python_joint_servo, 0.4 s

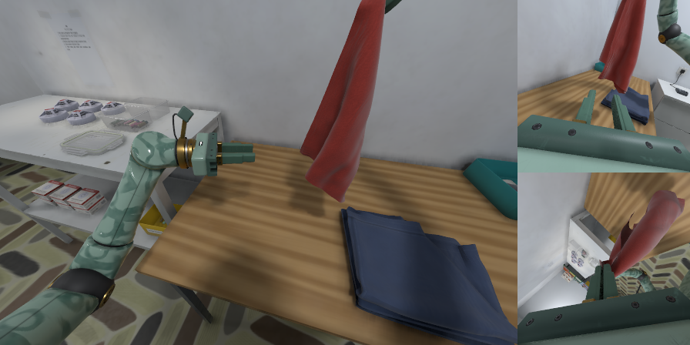R joints 128 39 -58 73 -109 118 63, 556 -187 1297, 35 61 -71, -66 -37 -65, 2. L joints 52 19 -20 105 -108 77 -60, 548 24 1036, 16 -98 -10, -99 -16 0, 29. Torso joints 221. Base. Head 0 40. Camera 204 0 1264, 77 0 -64, 0 -100 0
right.servo_j([2.240, 0.684, -1.020, 1.272, -1.901, 2.062, 1.092])
right.gripper.move(0.002)
left.servo_j([0.906, 0.334, -0.346, 1.824, -1.890, 1.343, -1.046])
left.gripper.move(0.029)
torso.move(0.221)
base.move(0.000, 0.000, 0.000)
head.move(0.001, 0.698)

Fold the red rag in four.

right.servo_j([2.200, 0.689, -1.005, 1.280, -1.813, 2.094, 0.939])
right.gripper.move(0.003)
left.servo_j([0.855, 0.362, -0.346, 1.857, -1.830, 1.373, -1.109])
